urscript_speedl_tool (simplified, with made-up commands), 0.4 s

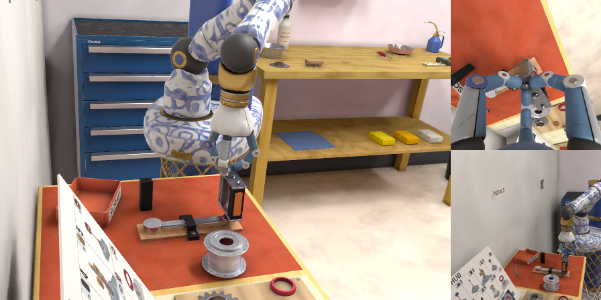R 43 440 926, 0 100 -1, 72 0 -69, 15, tips 0 -16 132, 13 7 132, -13 8 132. Base. Camera 555, 3 39 92, 100 -9 0

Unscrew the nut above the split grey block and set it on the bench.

speedl(in_tool([0.001, 0.001, 0.000, -0.01, 0.00, 2.09]), a=5)
rq_move(227)
set_thumb([0.000, 0.000, 0.000])
set_index([0.000, 0.000, 0.000])
set_middle([0.000, 0.000, 0.000])
set_base([0.000, 0.000, 0.000])
